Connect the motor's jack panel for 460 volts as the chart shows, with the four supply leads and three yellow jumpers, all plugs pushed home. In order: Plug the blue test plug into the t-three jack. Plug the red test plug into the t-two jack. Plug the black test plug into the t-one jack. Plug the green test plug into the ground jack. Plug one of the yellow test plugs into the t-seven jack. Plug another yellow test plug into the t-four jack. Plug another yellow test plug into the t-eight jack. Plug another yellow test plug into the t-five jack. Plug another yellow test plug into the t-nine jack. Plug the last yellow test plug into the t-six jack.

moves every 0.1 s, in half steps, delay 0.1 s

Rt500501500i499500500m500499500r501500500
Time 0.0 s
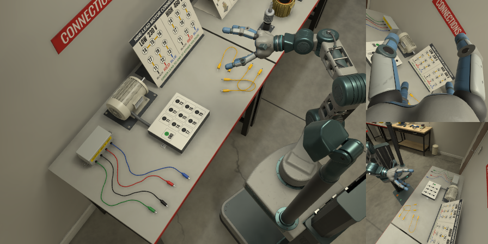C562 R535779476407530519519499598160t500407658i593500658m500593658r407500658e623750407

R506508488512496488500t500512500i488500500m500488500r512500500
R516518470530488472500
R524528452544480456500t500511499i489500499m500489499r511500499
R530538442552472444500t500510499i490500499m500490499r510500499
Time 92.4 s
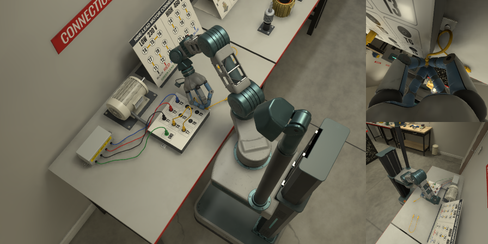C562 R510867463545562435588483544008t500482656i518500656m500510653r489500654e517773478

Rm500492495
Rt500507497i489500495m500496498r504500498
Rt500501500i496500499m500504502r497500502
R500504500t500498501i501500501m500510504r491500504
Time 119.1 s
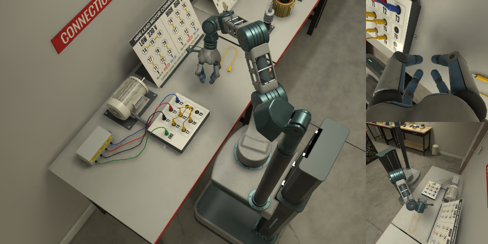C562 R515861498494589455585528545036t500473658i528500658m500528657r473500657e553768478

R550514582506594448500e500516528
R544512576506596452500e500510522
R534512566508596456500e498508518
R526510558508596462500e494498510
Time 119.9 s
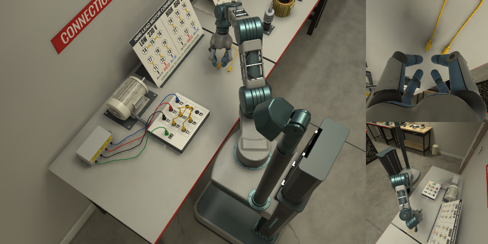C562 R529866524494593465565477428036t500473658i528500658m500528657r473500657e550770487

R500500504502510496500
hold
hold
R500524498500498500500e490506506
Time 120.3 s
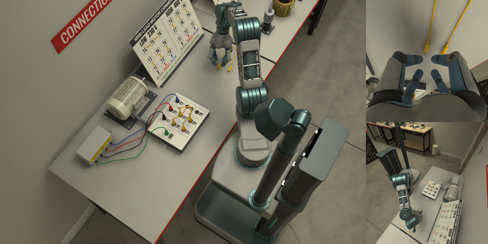C562 R529866524494594466558476422036t500473658i528500658m500528657r473500657e548769487

R500550498500496500500e484516514
R498558498
R500548500t500502500i497500500m500497501r503500500
R502530500t500504499i494500498m500496499r505500498
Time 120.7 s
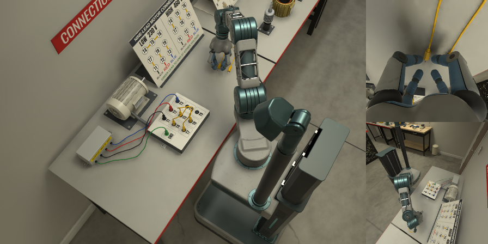C562 R529876524494594465559475423036t500473658i528500658m500528657r473500657e546772489

R500514500t500505500i495500500m500497500r504500500
R500508500t500502499i497500499m500497499r503500499
R500508498t500505498i492500497m500491497r508500497
R500510498t500509496i485500493m500484493r516500493
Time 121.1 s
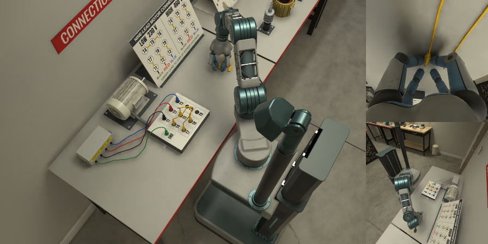C562 R529878525494594466559476423027t500478656i522500656m500524657r477500657e546774491

Rt500510496i484500493m500484493r516500493
R500508496r511500495
hold
Rm500496498
hold
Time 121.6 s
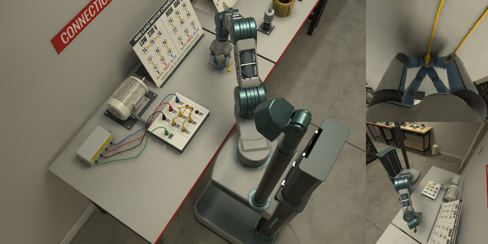C562 R529879525494594467559476423010t500482655i518500655m500511651r490500651e546774491

hold
R498496482496486504500
R498486466492472508500
R496478456492466510500t500505498i490500495m500499500r501500500
R496476452492466510500t500507497i488500494m500497499r503500499
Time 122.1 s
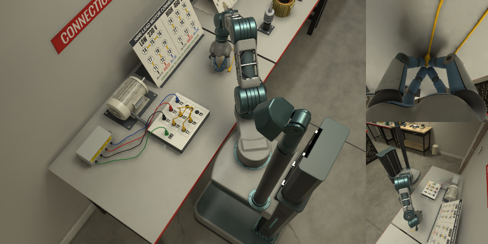C562 R528877520495593463569477432011t500481655i518500655m500511652r490500651e546773490

R494478450492466512500m500496498r504500498
R490480448490464512500t500506498i490500495m500498499r502500499
R488480444490464512500t500507497i488500494m500497498r503500498
R488482440492466512500i487500493m500496497r504500497
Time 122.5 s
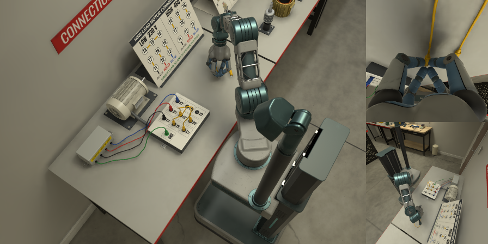C562 R527873509498590457587480454011t500481656i518500655m500511652r489500652e545768485

R488484436492466514500t500506497i490500495m500498499r502500499
R486484432490466514500i488500494m500497498r503500498
R482482428490466512500t500503498i493500497m500502501r498500501e498482472
R480480424490466512500t500504498i492500496m500500501r499500500
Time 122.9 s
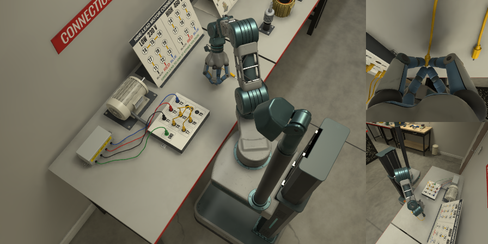C562 R524869495501588452597487478011t500481656i518500655m500511652r490500652e544763479

R480480420490466512500t500503499i493500497m500501501r498500501
R476480418490466512500t500505498i491500496m500499500r501500500
R472484416490464512500t500506497i490500495m500497498r503500499
R472488418490464512500t500508496i488500494m500495497r505500497
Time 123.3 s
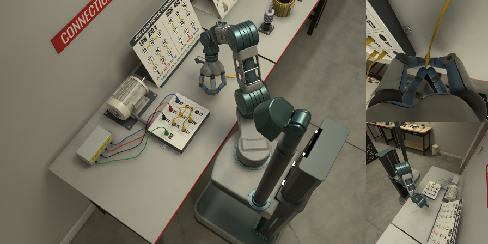C562 R519865477507585447600495505013t500481656i518500655m500513653r488500652e542759471

R472500428490468508500i487500493m500494497r505500497
R474510440492472506500t500509496i486500493m500494497r506500497
R482518462494484504500t500505498i491500496m500500501r500500501
R490520482t500502500i496500499m500505503r495500503
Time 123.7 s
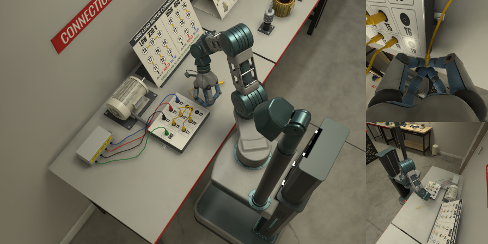C562 R513865463514582445596502528010t500482655i518500655m500511652r490500652e536757466

R498514494m500504502
Rr497500501
Ri495500498r499500500
R498502500t500505498i493500497m500498499r503500499
